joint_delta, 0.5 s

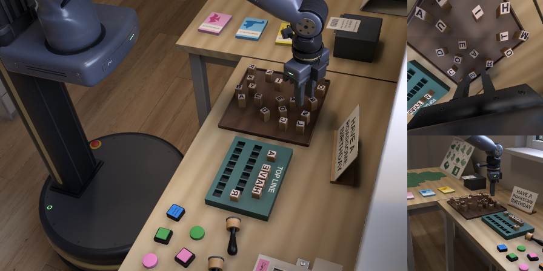R joints -3 71 48 0 61 28, 676 35 78, 0 0 -100, 43 90 1, 28. Torso joints 547. Base. Camera 850 -839 869, -33 62 -72, 92 37 -10

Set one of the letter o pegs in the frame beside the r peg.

R420568376497554389500 B500500500
